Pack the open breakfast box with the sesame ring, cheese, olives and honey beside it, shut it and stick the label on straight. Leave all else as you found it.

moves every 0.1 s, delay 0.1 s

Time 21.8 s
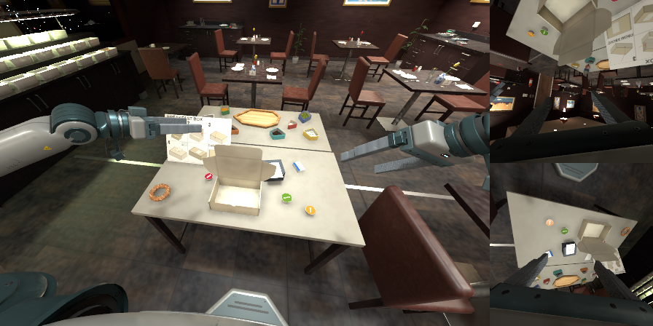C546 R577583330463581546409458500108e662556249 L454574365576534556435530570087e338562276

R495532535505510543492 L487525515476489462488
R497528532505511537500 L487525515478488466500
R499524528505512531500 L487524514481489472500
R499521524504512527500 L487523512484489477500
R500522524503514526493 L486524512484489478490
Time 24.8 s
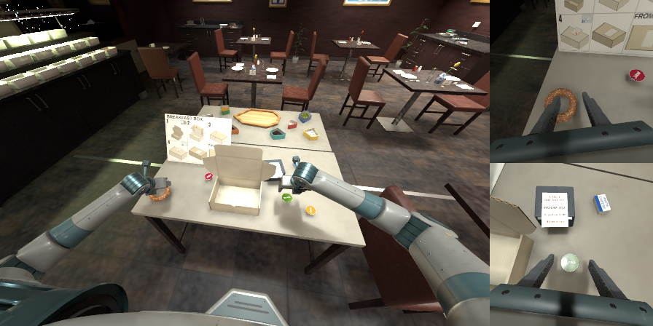C546 R553671366505593536599499488087e618612290 L390672377488580558598501520055e357616263

hold
hold
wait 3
R502499499 L501498499
hold
hold
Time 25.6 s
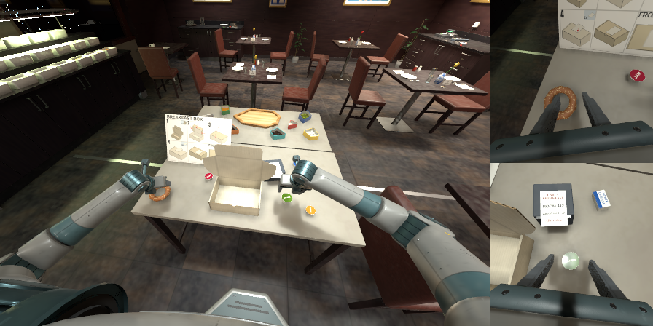C546 R552671366505594534599500487087e617612291 L390672376488582556598500521055e357616264

L501498498
hold
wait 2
R501507499
R501515500
R502527501
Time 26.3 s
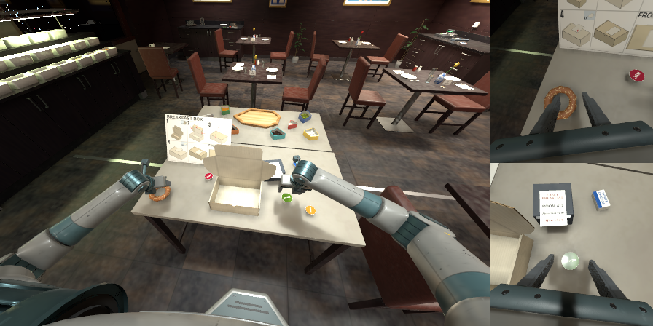C546 R553672366505594534599500487087e617612291 L390672376488582556598500521055e357616264

R502533503500500501500
R502537503e493511495
R502536502
R501530502
R501524501
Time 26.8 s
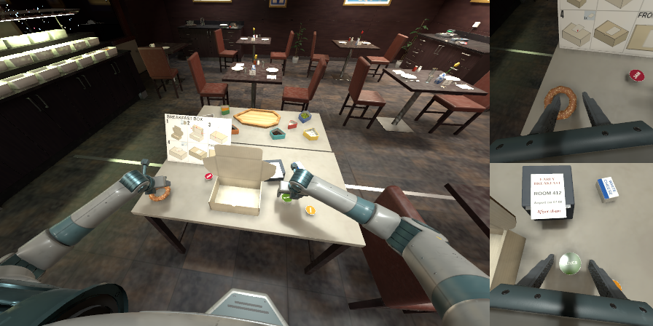C546 R553686367504594533599500487087e614617289 L390672376488582556598500521055e357616264

R501515501
hold
hold
hold
R500499499500500500464
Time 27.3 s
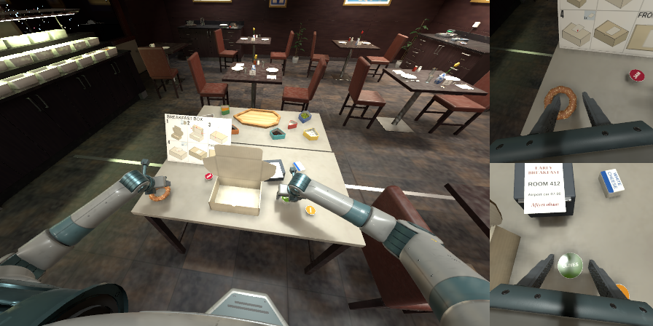C546 R553691368504594534599500487087e613619287 L390672376488582556598500521055e357616264

hold
hold
hold
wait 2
R501490499
R500481499
